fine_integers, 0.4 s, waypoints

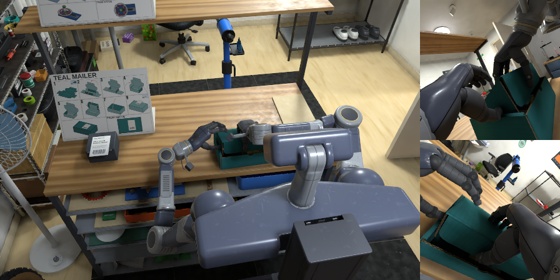R 513 21 982, 23 2 -97, 97 1 23, 72, tips 15 4 125, 21 90 125, 4 91 125, -13 86 121, -28 87 109. L 525 109 987, 24 -82 -52, -32 44 -84, 61, tips 16 -14 125, 21 -90 126, 4 -90 125, -12 -91 121, -28 -93 108. Base. Camera -402 283 1926, 70 -10 -71, -16 -99 -2
51339,2118,98209,20933,21247,2625,7174,1506,367,12487,2092,8983,12548,437,9099,12512,-1268,8626,12128,-2770,8677,10935,52484,10905,98743,-6274,26196,-15155,6139,1562,-1372,12453,2138,-8999,12559,365,-9022,12515,-1244,-9148,12132,-2809,-9294,10791,0,0,0

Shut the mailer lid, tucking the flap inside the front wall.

51197,2085,97746,21022,21314,2423,5640,1557,953,12530,2082,8672,12570,408,8714,12536,-1269,8499,12128,-2782,8679,10934,52578,10763,98105,-6256,26255,-15106,9150,1441,1708,12083,2133,-9022,12557,368,-9031,12515,-1239,-9176,12129,-2796,-9304,10810,64,17,2
